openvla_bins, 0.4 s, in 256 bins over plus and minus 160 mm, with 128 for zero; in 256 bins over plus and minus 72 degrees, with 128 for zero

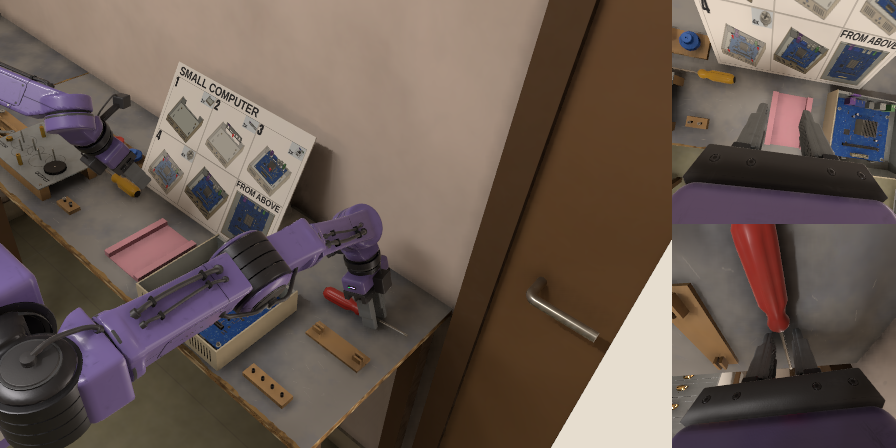R 76 182 1262, 19 84 51, 54 -52 66, 26. L -399 -98 1265, 25 42 87, 75 48 -45, 46. Base. Camera 974, 8 -75 -66

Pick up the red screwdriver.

128 128 128 128 128 128 0 128 128 128 128 128 128 123 128 128 128
